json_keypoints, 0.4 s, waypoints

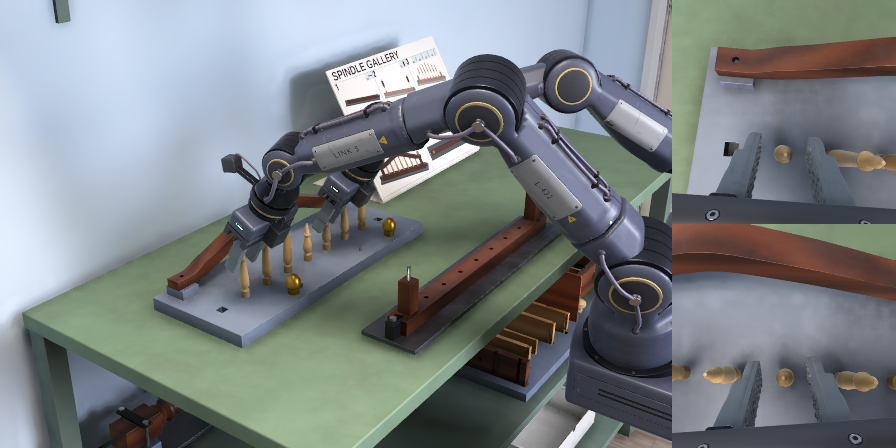R 626 193 81, 50 6 -87, 12 -99 0, 36. L 626 413 93, 50 0 -87, 0 -100 0, 36. Base. Camera -262 1312 725, 56 -72 -42, -79 -61 -1
{"right": {"points": [566.8, 185.5, 184.6, 623.0, 220.3, 80.6, 629.9, 164.7, 80.7]}, "left": {"points": [566.5, 412.4, 196.9, 626.3, 384.5, 92.8, 626.1, 440.6, 92.8]}, "base": [0.0, 0.0, 0.000]}

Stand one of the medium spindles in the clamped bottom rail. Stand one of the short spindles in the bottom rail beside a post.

{"right": {"points": [566.9, 184.9, 159.3, 623.2, 219.8, 55.3, 630.1, 164.1, 55.5]}, "left": {"points": [567.2, 412.5, 167.1, 626.6, 384.2, 62.9, 626.5, 440.4, 62.7]}, "base": [-0.2, -0.1, 0.000]}
